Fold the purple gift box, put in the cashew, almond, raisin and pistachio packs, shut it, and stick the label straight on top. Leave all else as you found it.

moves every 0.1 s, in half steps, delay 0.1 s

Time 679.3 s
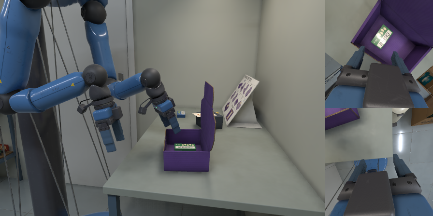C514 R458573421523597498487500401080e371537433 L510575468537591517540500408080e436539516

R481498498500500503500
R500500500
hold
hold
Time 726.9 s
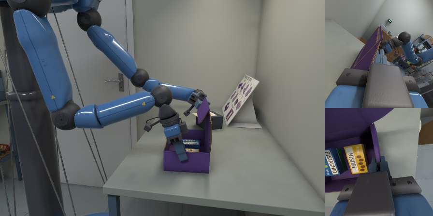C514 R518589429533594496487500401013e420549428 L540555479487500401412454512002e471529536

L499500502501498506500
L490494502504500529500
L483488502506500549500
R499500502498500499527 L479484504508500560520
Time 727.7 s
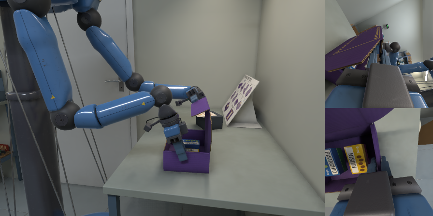C514 R518589429534594496487500401024e420549428 L535550479488501401452413505021e464535536

R500452500 L493476505506500556500
R500418500 L497480513505500548508
R500440500 L502486545503500534500
R500478500 L507490570502500523500
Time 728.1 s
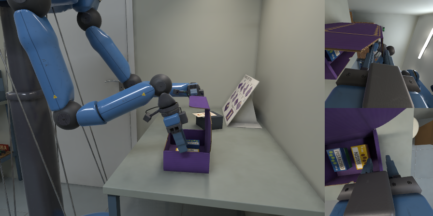C514 R518578429534594496487500401040e422549428 L534546482488501401489401501030e462536536

L505494553
L502498520
hold
hold
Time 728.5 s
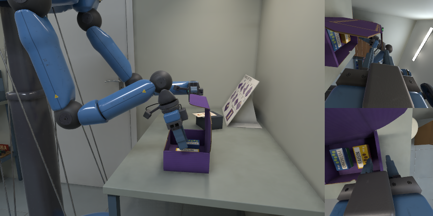C514 R518577429534594496487500401040e422548428 L535545491488500401496400500030e463535540

hold
hold
hold
L503500500
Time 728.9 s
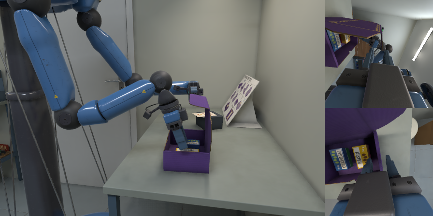C514 R518577429534594496487500401040e422548428 L535545491488500401496400500030e463535540

hold
hold
hold
R498454496505474491505 L503480505512506479515
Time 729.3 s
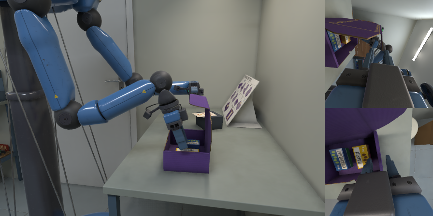C514 R518577429534594496487500401040e422548428 L535545491488500401496400500030e464535540

R496410492508450484500 L510460510524510458500
R497394487509442479500 L516454513529510452500
R501400486509440479500 L516460513529512452500
R509414479508440481500 L516468513529512449500
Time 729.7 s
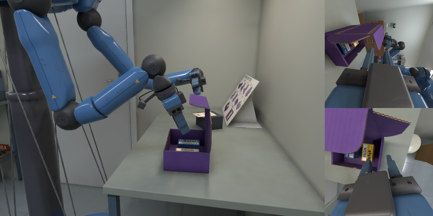C514 R517559427543589515523505403045e423548426 L538537493484522404467407485034e467532541

R523432472510440482500 L516478513529512449500
R542458462510440482500 L516492513529512452500
R556480450509442479500 L516504513529512452500
R565498442509444479500 L514518511528512450500
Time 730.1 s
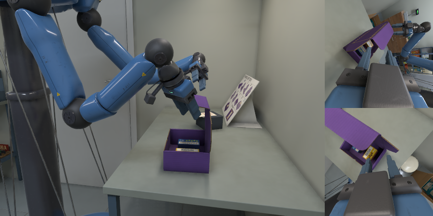C514 R524546420543581541564505424045e434544418 L541534496489548413433432471045e471529540

R565508442508450484500 L512530510528510450500
R540508463504470488500 L512538510529510449500
R513502487501490496500 L514542511530512450500
L513542513529512452500
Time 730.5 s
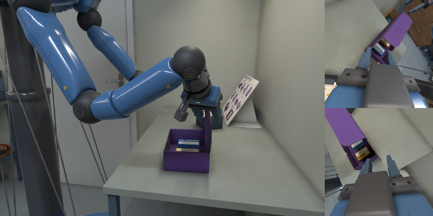C514 R535548410536574557584500446045e447537407 L544541498505567426411469467045e468532538

L511538514525510453500
L508524509517506470500
hold
hold
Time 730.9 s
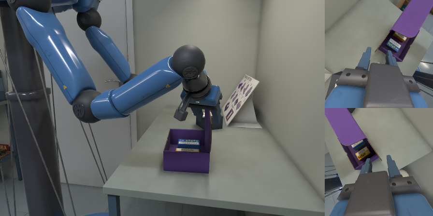C514 R534547410536574557584500446045e447536407 L546547501520574436404500470045e462536536

hold
R514530524 L507528475
R526556544497500500500 L514554452
R524556543 L512556453
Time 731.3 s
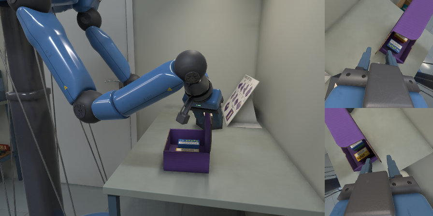C514 R537552413536574557584500446045e447537408 L548552497519574436405499470045e462536535

R517538530500502500487 L508538468498498499487
R501520514501516498500 L497520482498484499500
R487506507500530500480 L485504496501470498480
R478498505500536500500 L477498499501464498500
